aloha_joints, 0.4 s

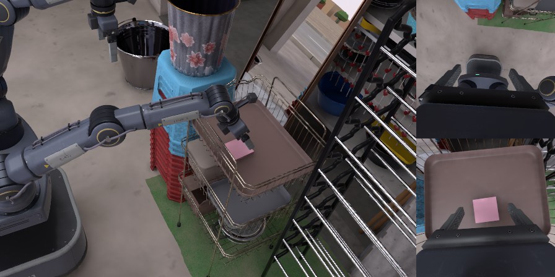R joints 0 61 -30 16 15 72 164, 769 -327 747, 51 2 -86, 4 -100 0, 100. L joints -45 37 -10 40 -11 115 32, 446 8 936, 0 0 -100, 0 -100 0, 110. Torso joints 174. Camera 191 -1015 1684, 37 56 -74, 89 -45 10
[-0.780, 0.644, -0.174, 0.698, -0.197, 2.008, 0.564, 1.00, 0.008, 1.062, -0.525, 0.275, 0.263, 1.249, 2.856, 0.91, 0.174]

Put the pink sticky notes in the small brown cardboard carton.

[-0.780, 0.643, -0.173, 0.698, -0.197, 2.008, 0.564, 1.00, 0.032, 1.112, -0.519, 0.227, 0.265, 1.264, 2.860, 0.91, 0.174]
